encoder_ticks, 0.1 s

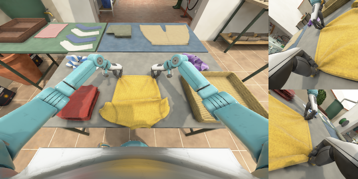R joints 53 22 -39 67 61 -63 -33, 609 -153 816, 2 1 -100, 62 79 2, 0, tips 14 41 125, 21 51 126, 4 50 125. L joints 57 21 -46 66 60 -59 -26, 613 119 817, 1 -1 -100, -64 77 -2, 0, tips 15 -39 125, 21 -53 126, 5 -52 126. Torso joints 288. Base. Head 0 56. Camera 146 0 1331, 56 0 -83, 0 -100 0
2655,2301,1610,2812,2736,1332,1672,0,14,41,125,21,51,126,4,50,125,2694,2283,1522,2801,2735,1378,1754,0,15,-39,125,21,-53,126,5,-52,126,288,0,0,2048,2049,2686

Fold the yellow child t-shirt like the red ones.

2668,2287,1622,2767,2749,1359,1642,0,21,79,103,18,24,111,5,38,118,2702,2272,1538,2761,2752,1404,1722,0,21,-80,103,19,-26,111,5,-38,118,288,0,0,2048,2050,2685
